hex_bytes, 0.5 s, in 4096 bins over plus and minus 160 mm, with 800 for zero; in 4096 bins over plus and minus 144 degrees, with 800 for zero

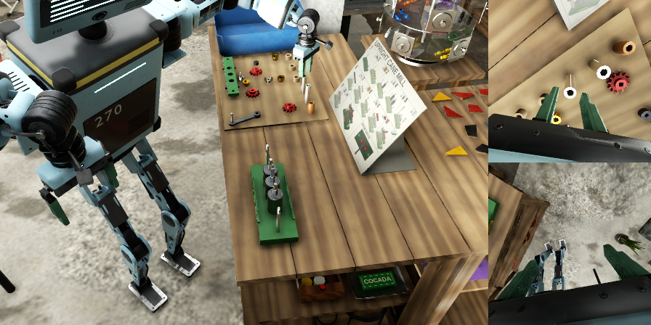R -334 622 528, 0 100 0, -63 0 -78, 110. L 205 901 1395, 1 100 0, -65 1 -76, 36. Base. Camera 1012, -3 71 71, 100 4 0

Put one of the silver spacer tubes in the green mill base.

80080080080080080000080080E980800800800AB5800800800
